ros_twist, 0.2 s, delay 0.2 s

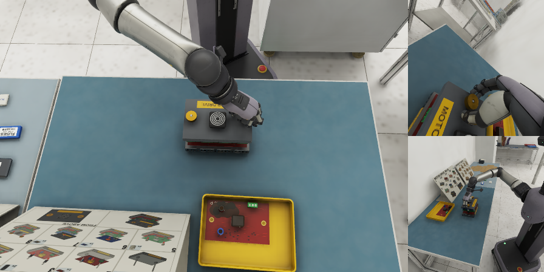R 475 -268 121, -2 -1 -100, 78 63 -2, 33, tips 12 16 104, 20 62 106, 5 61 105, -8 33 55. Base. Camera 711 -471 775, -34 13 -93, 47 88 -5

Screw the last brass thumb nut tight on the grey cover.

twist: {linear: {x: -0.001, y: 0.000, z: 0.000}, angular: {x: -0.05, y: 0.00, z: 1.98}}
gripper: {position: 0.033}
thumb: {thumb_x: 0.000, thumb_y: 0.000, thumb_z: 0.000}
index: {index_x: 0.000, index_y: 0.000, index_z: 0.000}
middle: {middle_x: 0.000, middle_y: 0.000, middle_z: 0.000}
ring: {ring_x: 0.000, ring_y: 0.000, ring_z: 0.000}
cmd_vel: {linear: {x: 0.000, y: 0.000}, angular: {z: 0.00}}
